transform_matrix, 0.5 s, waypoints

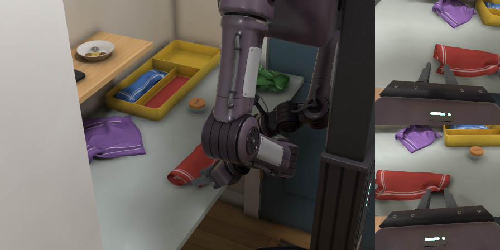R 239 -63 41, 80 1 -60, 6 -100 6, 33. L 238 134 44, 77 -2 -63, -1 -100 2, 33. Base. Camera -323 1167 995, 42 -72 -55, -88 -48 -3
right matrix: 0.600 0.061 0.798 0.239 0.086 -0.996 0.011 -0.063 0.796 0.062 -0.603 0.041; gripper: 0.033
left matrix: 0.634 -0.015 0.774 0.238 0.005 -1.000 -0.023 0.134 0.774 0.019 -0.633 0.044; gripper: 0.033
base: 0.000 0.000 0.000

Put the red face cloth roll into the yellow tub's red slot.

right matrix: 0.742 0.260 0.618 0.255 0.311 -0.950 0.026 -0.055 0.594 0.172 -0.786 0.068
left matrix: 0.859 -0.044 0.510 0.265 0.005 -0.995 -0.095 0.198 0.512 0.084 -0.855 0.081
base: 0.000 0.000 -0.001
